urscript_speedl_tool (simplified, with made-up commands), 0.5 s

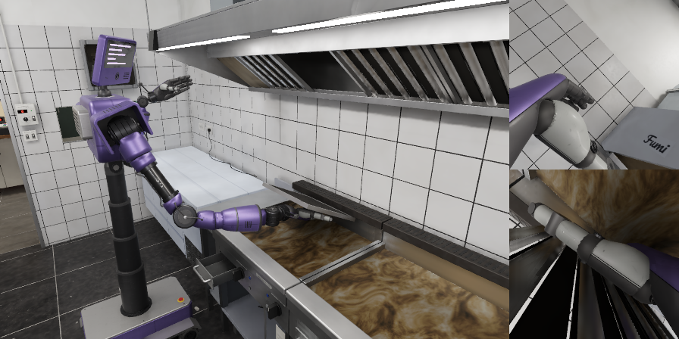R 341 755 1748, 63 -55 56, 42 84 35, 104, tips 205 83 90, 33 214 197, 4 212 198, -22 208 196, -54 204 162. L -546 136 2498, 94 -15 -31, -25 34 -91, 168, tips 26 18 216, 37 -182 218, 7 -183 219, -22 -184 213, -49 -181 180. Camera 1845, -1 32 95, 100 3 0

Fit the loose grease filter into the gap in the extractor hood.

right: speedl(in_tool([-0.046, 0.036, -0.066, 0.05, -0.04, -0.31]), a=5)
right: rq_move(119)
right: set_thumb([-0.005, -0.013, 0.024])
right: set_index([0.000, 0.000, 0.000])
right: set_middle([0.000, 0.000, 0.000])
right: set_ring([0.000, 0.000, 0.000])
right: set_little([0.000, 0.000, 0.000])
left: speedl(in_tool([0.000, 0.000, 0.000, 0.00, 0.00, 0.00]), a=5)
left: rq_move(0)
left: set_thumb([0.000, 0.000, 0.000])
left: set_index([0.000, 0.000, 0.000])
left: set_middle([0.000, 0.000, 0.000])
left: set_ring([0.000, 0.000, 0.000])
left: set_little([0.000, 0.000, 0.000])
